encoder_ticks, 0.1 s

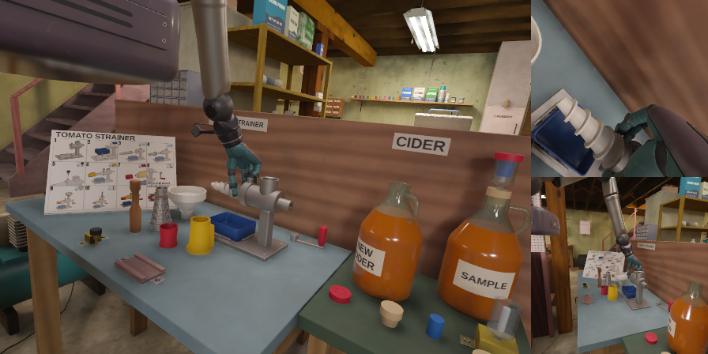R joints -24 67 -2 90 -80 21 91, 566 132 898, -22 -30 -93, 97 2 -24, 38, tips 15 19 125, 25 70 126, 7 72 125, -10 43 56, -22 42 51. Torso joints 901. Camera -38 -335 1110, 82 53 -21, 56 -82 9
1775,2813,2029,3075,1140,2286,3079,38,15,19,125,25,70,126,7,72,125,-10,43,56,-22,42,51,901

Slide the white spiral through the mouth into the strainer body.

1775,2813,2029,3076,1140,2286,3080,43,15,15,125,25,74,126,6,76,125,-10,42,56,-21,41,52,901
